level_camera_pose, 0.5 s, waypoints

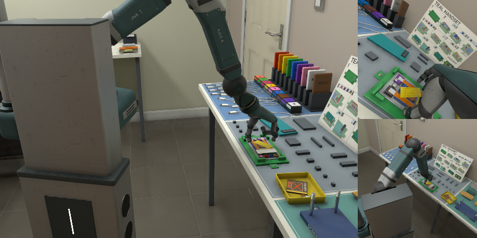R 270 531 1082, -3 100 8, 100 2 8, 46, tips 14 5 123, 15 88 124, 6 43 74. Base. Camera 573, -1 38 92, 100 3 0
R567633520497600508600502508046t500500500i500500500m500500500 B500500500

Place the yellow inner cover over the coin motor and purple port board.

R568633514499600505600500506047
